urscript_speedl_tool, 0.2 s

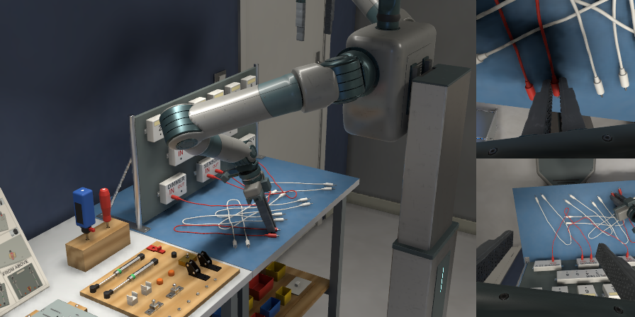R 240 442 2102, -1 100 1, -71 0 -71, 128. L 95 992 1833, 34 94 -5, 17 0 99, 12. Base. Camera 1909, 0 38 92, 100 1 0

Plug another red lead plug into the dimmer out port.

speedl(in_tool([0.000, 0.000, 0.000, 0.00, 0.00, 0.00]), a=5) # right
rq_move(0) # right
speedl(in_tool([-0.021, 0.007, -0.127, -0.14, -0.01, -0.37]), a=5) # left
rq_move(255) # left
set_base([0.000, 0.000, 0.00])
